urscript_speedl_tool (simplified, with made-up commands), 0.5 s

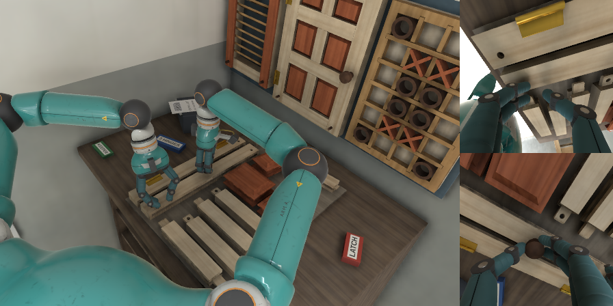R -24 674 735, 1 100 -1, -25 -1 -97, 20, tips 0 -24 145, 12 11 146, -12 16 147. L -136 684 611, 23 95 -23, 90 -12 41, 18, tips 0 18 146, 12 -17 146, -12 -17 147. Base. Camera 742, 4 65 76, 100 -6 0

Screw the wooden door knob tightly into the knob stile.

right: speedl(in_tool([-0.001, -0.002, 0.000, 0.00, -0.01, 2.19]), a=5)
right: rq_move(245)
right: set_thumb([0.000, 0.015, -0.012])
right: set_index([0.000, -0.013, -0.009])
right: set_middle([0.000, -0.014, -0.010])
left: speedl(in_tool([0.000, 0.000, 0.000, 0.00, 0.00, 0.00]), a=5)
left: rq_move(208)
left: set_thumb([0.000, 0.000, 0.000])
left: set_index([0.000, 0.000, 0.000])
left: set_middle([0.000, 0.000, 0.000])
set_base([0.000, 0.000, 0.000])
